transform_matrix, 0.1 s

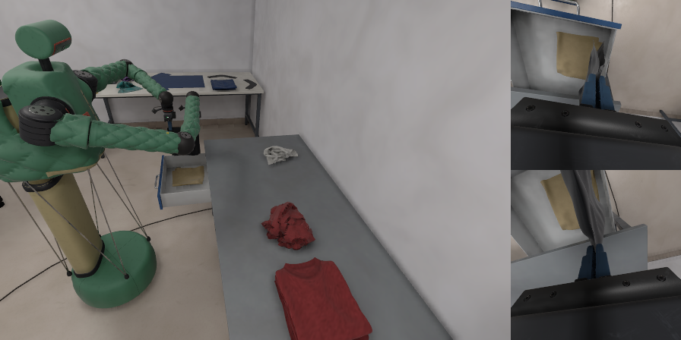R 645 367 995, -1 0 -100, 6 100 0, 3. L 482 371 995, 0 -1 -100, 6 100 -1, 4. Base. Camera 655 -1284 1814, 21 78 -58, 97 -22 5
right matrix: -0.998 0.061 -0.008 0.645 0.061 0.998 -0.004 0.367 0.008 -0.005 -1.000 0.995; gripper: 0.003
left matrix: -0.998 0.058 -0.002 0.482 0.058 0.998 -0.006 0.371 0.002 -0.006 -1.000 0.995; gripper: 0.004
base: 0.000 0.000 0.000

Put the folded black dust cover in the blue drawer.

right matrix: -0.998 0.059 -0.004 0.643 0.059 0.998 -0.002 0.409 0.004 -0.002 -1.000 0.981; gripper: 0.005
left matrix: -0.998 0.057 0.000 0.480 0.057 0.998 -0.003 0.413 0.000 -0.003 -1.000 0.981; gripper: 0.000
